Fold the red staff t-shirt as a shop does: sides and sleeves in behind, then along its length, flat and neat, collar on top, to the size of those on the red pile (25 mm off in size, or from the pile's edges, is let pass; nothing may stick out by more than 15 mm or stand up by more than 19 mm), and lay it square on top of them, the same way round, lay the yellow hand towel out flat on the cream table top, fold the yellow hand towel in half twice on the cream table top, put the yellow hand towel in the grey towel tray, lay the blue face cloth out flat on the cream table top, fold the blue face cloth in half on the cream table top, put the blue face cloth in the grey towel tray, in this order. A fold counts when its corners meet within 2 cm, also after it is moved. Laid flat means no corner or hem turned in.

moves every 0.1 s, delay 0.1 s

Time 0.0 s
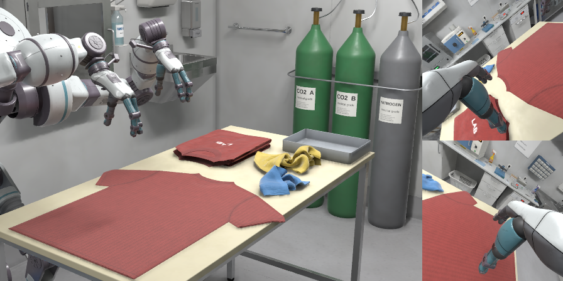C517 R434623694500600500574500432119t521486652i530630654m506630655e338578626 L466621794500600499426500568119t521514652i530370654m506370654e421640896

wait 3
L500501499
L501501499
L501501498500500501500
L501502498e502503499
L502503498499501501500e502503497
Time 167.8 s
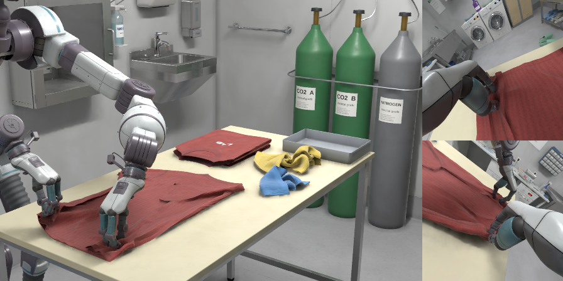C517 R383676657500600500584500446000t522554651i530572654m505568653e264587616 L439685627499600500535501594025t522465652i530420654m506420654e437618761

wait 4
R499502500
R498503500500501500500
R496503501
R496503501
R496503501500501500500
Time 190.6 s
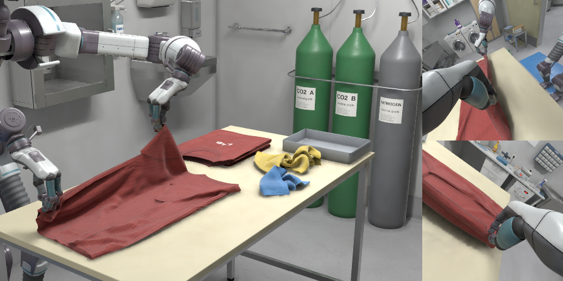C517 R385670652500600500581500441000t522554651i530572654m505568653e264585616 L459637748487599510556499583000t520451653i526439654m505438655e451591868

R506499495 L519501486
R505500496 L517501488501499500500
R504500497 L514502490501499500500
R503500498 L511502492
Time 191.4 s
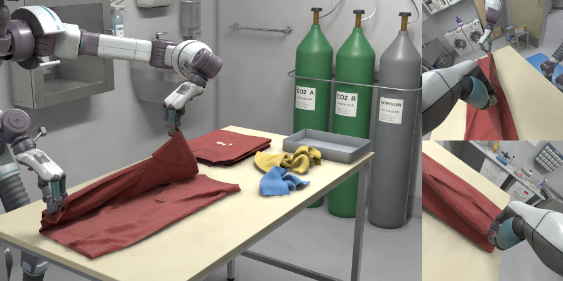C517 R389670649500600500581500441000t522554651i530572654m505568653e266586615 L471639740485598512555499583000t520451653i526439654m505438655e455594855

hold
hold
hold
R499499501
hold
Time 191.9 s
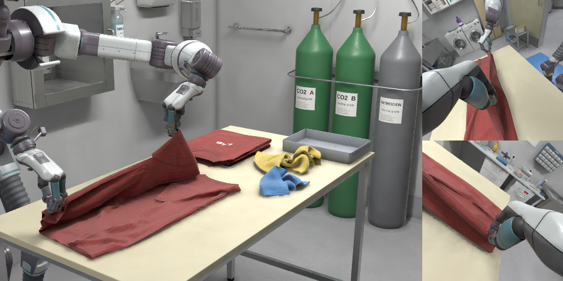C517 R389670649500600500581500441000t522554651i530572654m505568653e266586615 L471639740485598512555498583000t520451653i526439654m505438655e455594855

R500500500
hold
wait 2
L498501502
L495502504
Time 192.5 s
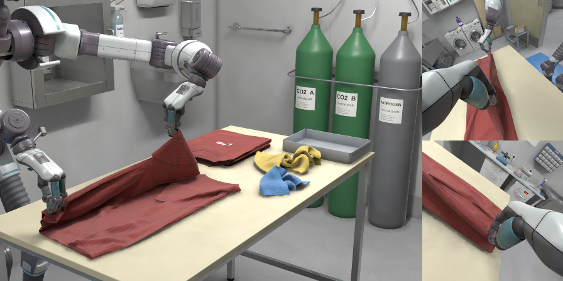C517 R389670650500600500581500441000t522554651i530572654m505568653e266586615 L471639740485598512555498583000t520451653i526439654m505438655e455594855

L492504506
L491506507e497498509
L489507508500501501500
L489508508
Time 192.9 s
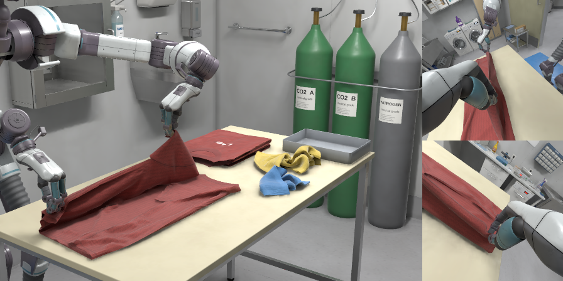C517 R389670650500600500581500441000t522554651i530572654m505568653e266586615 L468641742485598512555498583000t520451653i526439654m505438655e454593858

L491509506501500501500
L495508504
R500500499 L501507500501500502500
R501501499 L506507495502500503500
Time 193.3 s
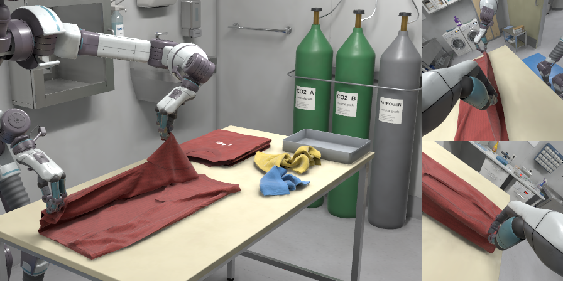C517 R389670650500600500581500441000t522554651i530572654m505568653e266586615 L464644744484598513556498583000t520451653i526439654m505438655e453594861

R503502498 L512507491503500503500
R504502497 L516507488503500504500
R504502497 L518507487503500504500
R504502497 L518508486503500504500e507503473
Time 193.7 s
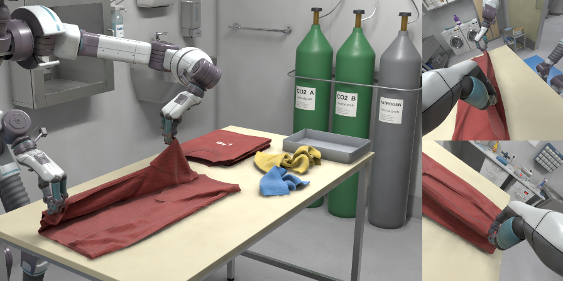C517 R390671649500600500581500441000t522554651i530572654m505568653e267586615 L468647741479596516556498583000t520451653i526440654m505438655e455597854

R504502497 L517510487503500504500e506502474
R504502497 L516512488503500503500
R504503497 L516515489503500503500
R504504497 L516517489503500503500
